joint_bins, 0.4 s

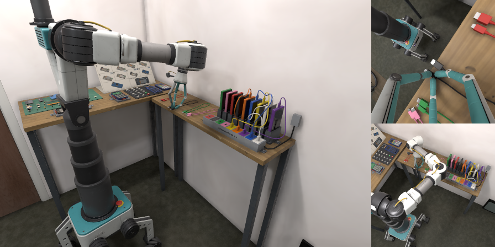R joints 82 21 -93 88 98 -90 68, 526 -19 864, -30 0 -95, 95 -1 -30, 8, tips 0 -10 199, 9 5 199, -9 5 200. Torso joints 382. Base. Camera -181 -922 1358, 58 66 -47, 75 -66 0

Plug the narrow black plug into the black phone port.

128 132 127 139 124 130 134 12 128 128 128 128 128 128 128 128 128 128 128 128 128
